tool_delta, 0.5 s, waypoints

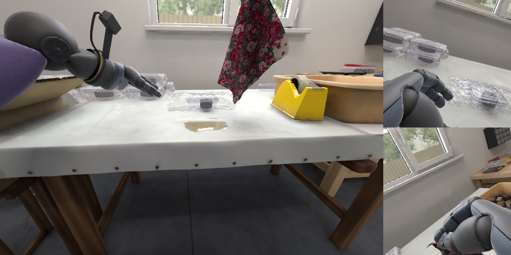R 140 -178 431, -59 44 67, 75 1 66, 0, tips 17 39 106, 26 42 108, 7 42 108. L -100 57 377, 76 58 31, 38 0 -92, 45, tips 17 -10 105, 26 -71 107, 7 -71 107. Head -5 23. Camera 909, 0 40 92, 100 0 0

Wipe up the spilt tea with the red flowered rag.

R502451504506501498500t504534480i500476483m500485491 L500500500500500500499t500500500i500500499m500500499 E500501
